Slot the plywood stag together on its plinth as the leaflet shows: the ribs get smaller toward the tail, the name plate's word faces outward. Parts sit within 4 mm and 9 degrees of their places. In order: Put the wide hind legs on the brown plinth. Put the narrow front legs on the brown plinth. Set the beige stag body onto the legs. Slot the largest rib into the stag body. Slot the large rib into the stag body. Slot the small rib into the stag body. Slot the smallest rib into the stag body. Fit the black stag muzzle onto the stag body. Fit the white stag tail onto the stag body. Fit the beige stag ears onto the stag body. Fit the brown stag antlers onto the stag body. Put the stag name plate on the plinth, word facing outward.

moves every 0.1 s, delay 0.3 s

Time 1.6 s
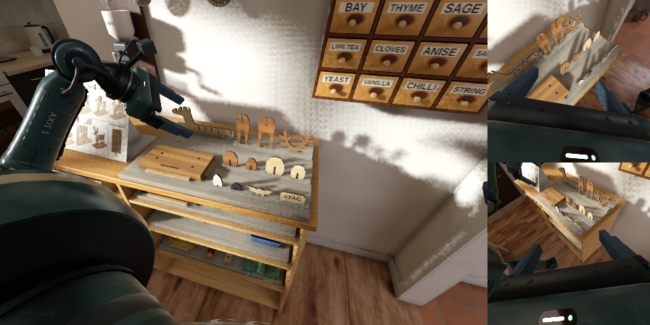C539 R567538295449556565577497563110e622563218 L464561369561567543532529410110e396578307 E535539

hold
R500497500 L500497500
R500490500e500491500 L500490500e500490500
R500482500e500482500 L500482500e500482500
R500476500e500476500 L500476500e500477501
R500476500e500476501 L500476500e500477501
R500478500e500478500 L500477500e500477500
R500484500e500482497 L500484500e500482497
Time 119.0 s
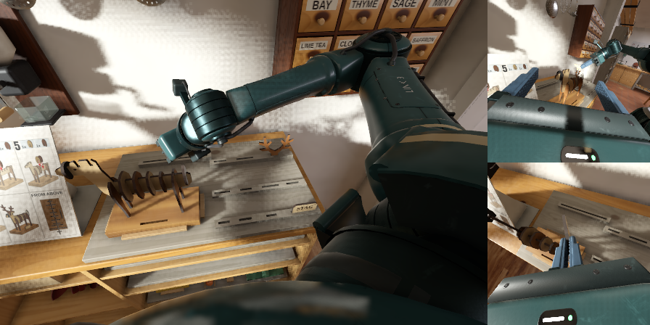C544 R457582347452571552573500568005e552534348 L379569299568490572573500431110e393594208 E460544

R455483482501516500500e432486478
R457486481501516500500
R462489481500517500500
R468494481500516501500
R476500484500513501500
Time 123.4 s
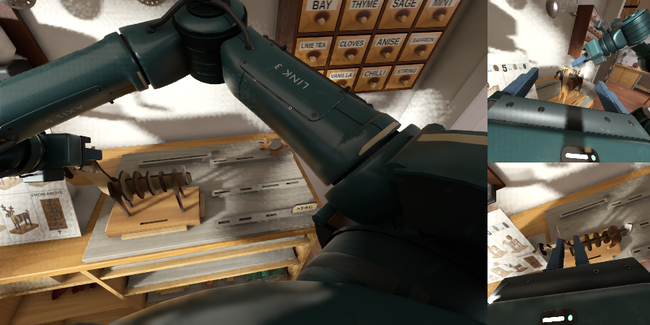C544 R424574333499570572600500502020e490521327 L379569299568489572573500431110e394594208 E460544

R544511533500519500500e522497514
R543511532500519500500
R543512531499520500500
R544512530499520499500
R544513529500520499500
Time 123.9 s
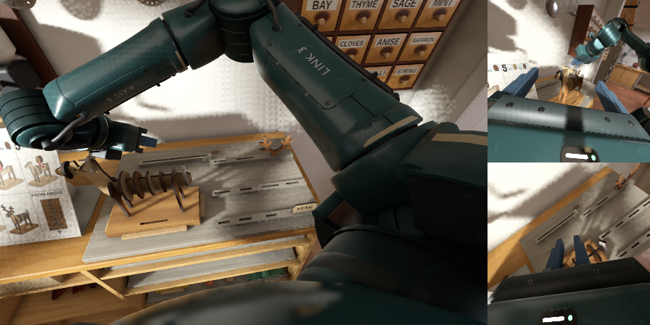C544 R446579351523570568594501467020e500516334 L379569299568489572573500431110e394594208 E460544

R544512529500519500500
R544513528500519500500
R545513527500519500500
R544514526500519500500
R544514526500519500500e524508508
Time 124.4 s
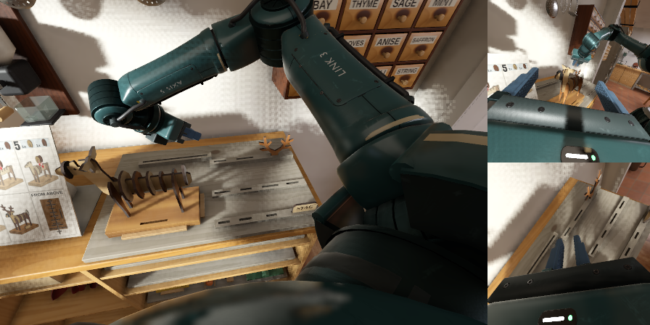C544 R469585366545571555577500436020e514521342 L379569299568489572573500431110e394594208 E460544

R544514525500519500500e522509507
R545514524500519500500e523509506
R545515523500519500500e523513506
R544516522500519500500e522515505
R544516520500520500500e521516504
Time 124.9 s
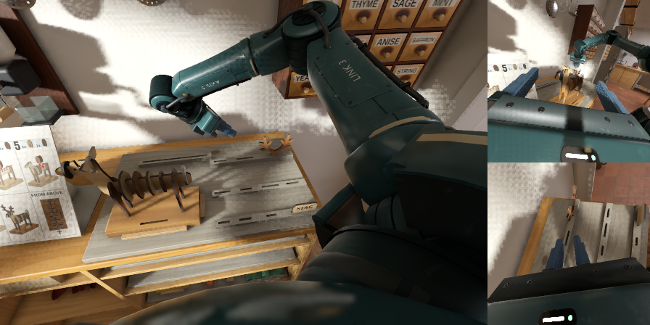C544 R493593380561571536550500413020e527526347 L379569299568489572573500431110e394594208 E460544

R543516519500518500500
R539516517500512500500
R534517515
R525516511500501500500
R518515508
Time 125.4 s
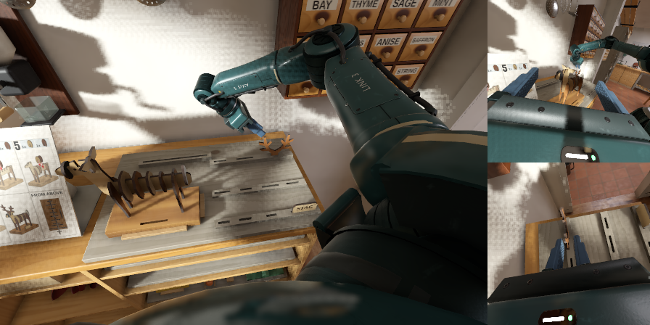C544 R517601391569571513518500402020e538533349 L379569299568490572573500431110e394594208 E460544

R509513504
R503510501
R500506500
hold
hold
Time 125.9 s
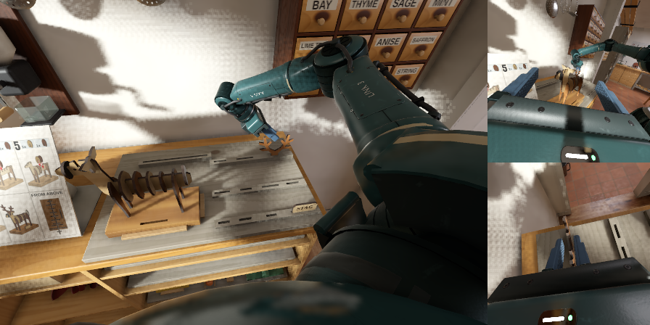C544 R527609395570571511516499401020e544538350 L379569299568490572573500431110e393594208 E460544

R499500500
hold
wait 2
R500510501
R499520502501500500500
R499529501
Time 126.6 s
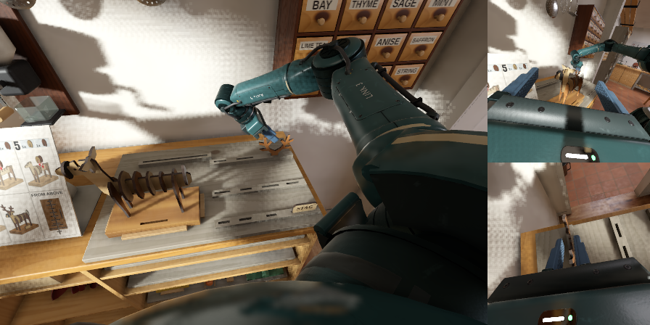C544 R527610395570571511516500401020e543538350 L379569299568489572573500431110e394594208 E460544

R499531501
R499526500
R499518500e496516500
R500510500
R501505500
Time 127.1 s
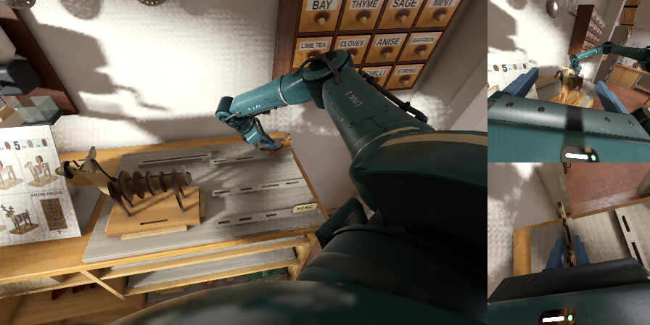C544 R527621396570570512516500401020e540544350 L379569299568490572573500431110e394594208 E460544

hold
hold
R500500500500500500480
hold
hold
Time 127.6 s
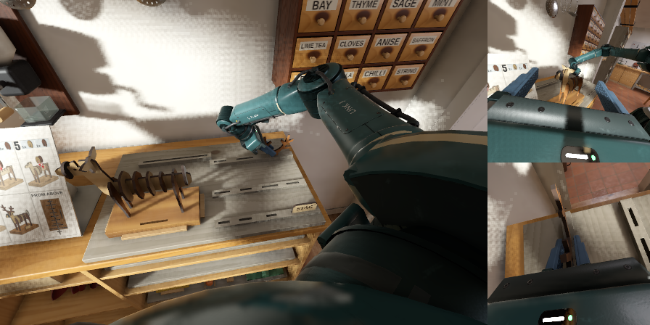C544 R526626396570571512516501401020e539549350 L379569299568490572573500431110e394594208 E460544

hold
hold
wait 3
R500498501
R500494501
R500488501
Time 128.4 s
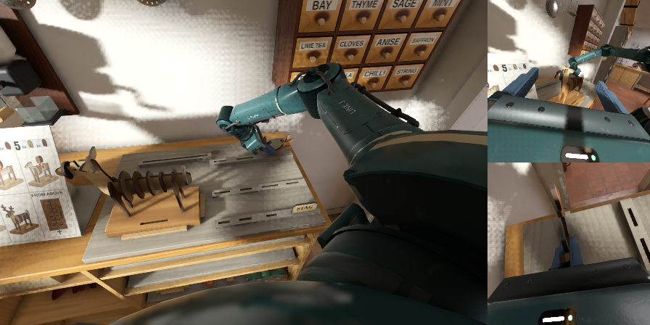C544 R527626396570571511516500401006e539549350 L379569299568489572573500431110e394594208 E460544

R498482500500499500500
R493479497500494500500
R485478493501488500500
R477477488500485500500
R470474484500484500500
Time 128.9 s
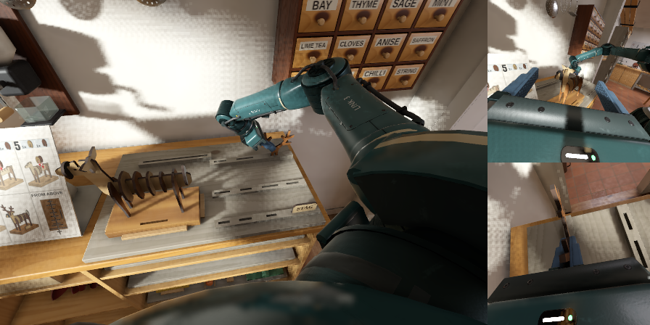C544 R526621395570571512517500401006e540546350 L379569299568490572573500431110e394594208 E460544

R464472481500484500500
R461471479500484499500
R460472478499485499500
R459472477499485500500e481481497
R459473477500485500500
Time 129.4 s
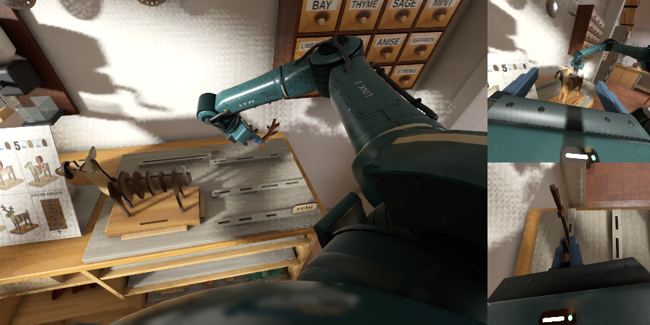C544 R511607388563571532544501410006e542538350 L379569299568489572573500431110e394594208 E460544

R459474477500484500500
R458475477500484500500
R458476477500485500500
R457477476500485500500e472484491
R456478476500484500500e469477487
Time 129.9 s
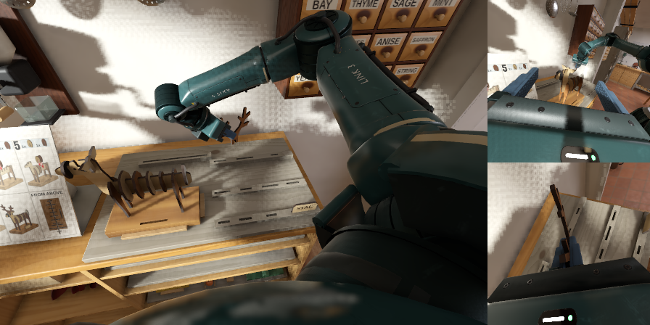C544 R491594377553571547565501424006e532529348 L379569299568489572573500431110e394594208 E460544

R456478476500484500500e470477485
R455478475500484500500
R455480475500485500500
R454481475500485500500
R454482474500484500500
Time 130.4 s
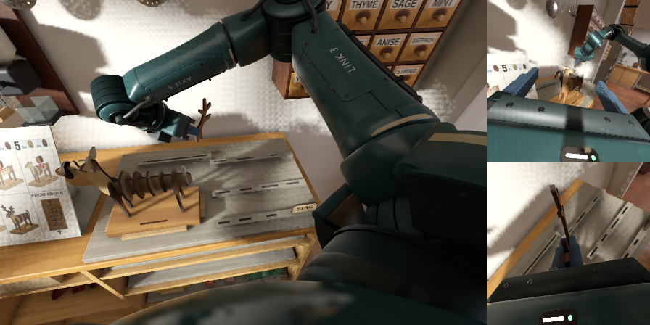C544 R466581363536570561586500448006e517519343 L379569299568489572573500431110e394594208 E460544

R454482474500484500500
R454483474500484500500
R453485473500484500500
R453487473500484501500
R455489474500484501500
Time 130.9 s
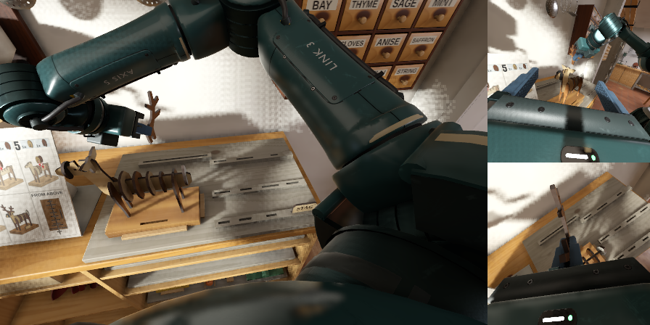C544 R441571350518570569597500475006e503515334 L379569299568490572573500431110e394594208 E460544

R459492476500484500500e480497480
R464496479500484500500
R471500484500486500500
R479505488500489501500
R488508493
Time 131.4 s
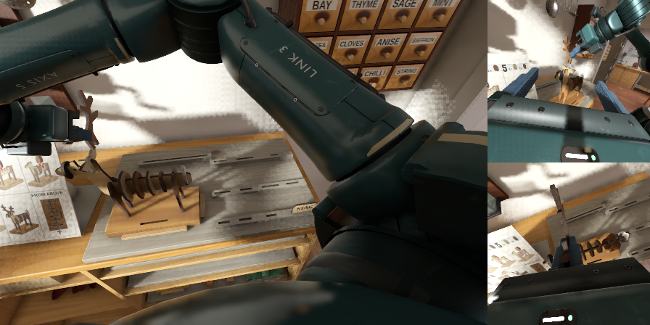C544 R418565336498571571600499503006e490513323 L379569299568490572573500431110e394594208 E460544

R496509497500498500500
R500506500
hold
R500501501
hold
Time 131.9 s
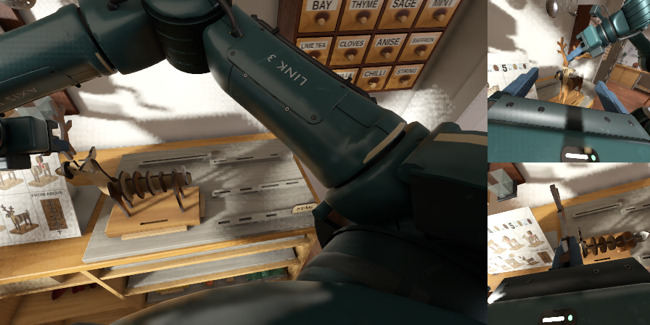C544 R410568332489570570599500516006e485515320 L379569299568489572573500431110e394594208 E460544

R500500500
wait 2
R500503499
R500506499
R500508499
R500509499
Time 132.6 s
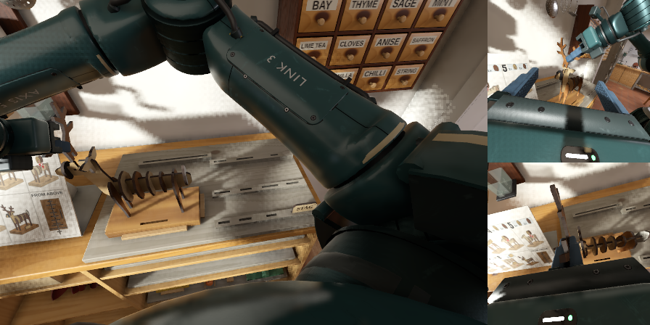C544 R411568332489570570599500516006e485515320 L379569299568490572573500431110e394594208 E460544

R500511499
R500512500
R500509500
R500506500
R500503500
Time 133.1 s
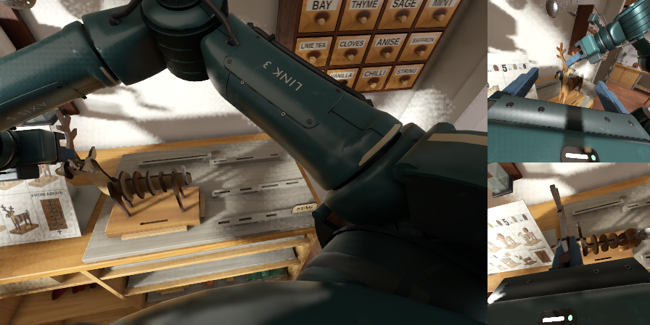C544 R411573331489570570599500516006e485517320 L379569299568490572573500431110e394594208 E460544

hold
hold
R500504500
R500508500
R500508500
R500505500499500500510
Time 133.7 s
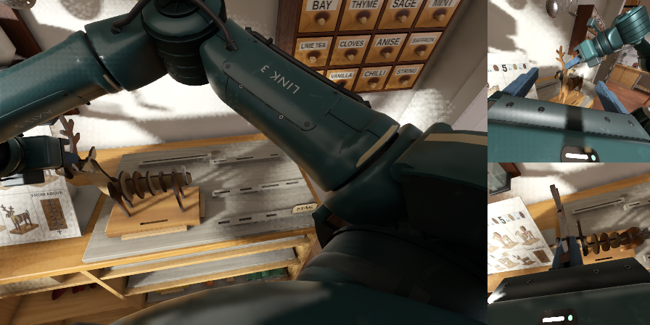C544 R411575331489570570599500516006e484519321 L379569299568490572573500431110e394594208 E460544

R500502500499500500507
hold
hold
hold
hold
